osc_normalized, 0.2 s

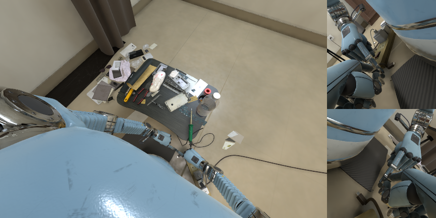R 341 -123 53, 9 -8 -99, 12 99 -7, 0, tips 34 119 86, 32 166 127, 6 63 69, -9 58 62, -21 58 56. L 348 46 52, 14 6 -99, -6 100 6, 0, tips 34 -119 86, 32 -167 127, 6 -62 69, -9 -58 63, -21 -58 57. Camera 277 29 925, 31 19 -93, 52 -86 0

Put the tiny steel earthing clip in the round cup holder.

[-0.016, 0.005, 0.003, -0.013, 0.001, -0.040, 1.00, 0.000, 0.000, 0.000, 0.000, 0.000, 0.000, 0.000, 0.000, 0.000, 0.000, 0.000, 0.000, 0.000, 0.000, 0.000, -0.014, 0.001, 0.008, 0.022, 0.003, 0.043, 1.00, 0.000, 0.000, 0.000, 0.006, 0.001, -0.002, 0.000, 0.000, 0.000, 0.000, 0.000, 0.000, 0.000, 0.000, 0.000]
